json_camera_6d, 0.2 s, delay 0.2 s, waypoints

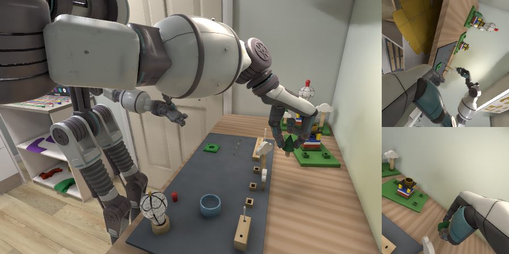R 272 42 547, 9 92 39, 96 3 -29, 7, tips 21 38 153, 24 76 154, 9 56 79. L -76 -94 906, 6 -27 -96, -64 -75 17, 119, tips 21 14 152, 30 -130 154, 6 -130 154. Base. Camera 415, -7 -91 -40
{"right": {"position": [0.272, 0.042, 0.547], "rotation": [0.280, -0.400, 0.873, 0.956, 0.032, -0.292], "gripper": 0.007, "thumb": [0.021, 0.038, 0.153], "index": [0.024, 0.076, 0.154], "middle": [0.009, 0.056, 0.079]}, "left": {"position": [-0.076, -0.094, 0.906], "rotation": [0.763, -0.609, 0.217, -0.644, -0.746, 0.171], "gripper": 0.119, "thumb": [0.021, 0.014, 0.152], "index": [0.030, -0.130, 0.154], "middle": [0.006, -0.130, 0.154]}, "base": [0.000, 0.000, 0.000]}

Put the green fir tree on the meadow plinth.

{"right": {"position": [0.351, 0.023, 0.616], "rotation": [0.275, -0.401, 0.874, 0.957, 0.024, -0.291], "gripper": 0.000, "thumb": [0.023, 0.044, 0.152], "index": [0.024, 0.071, 0.153], "middle": [0.009, 0.056, 0.079]}, "left": {"position": [-0.076, -0.094, 0.906], "rotation": [0.764, -0.608, 0.216, -0.643, -0.747, 0.171], "gripper": 0.119, "thumb": [0.022, 0.014, 0.152], "index": [0.030, -0.130, 0.154], "middle": [0.006, -0.130, 0.154]}, "base": [0.000, 0.000, 0.000]}
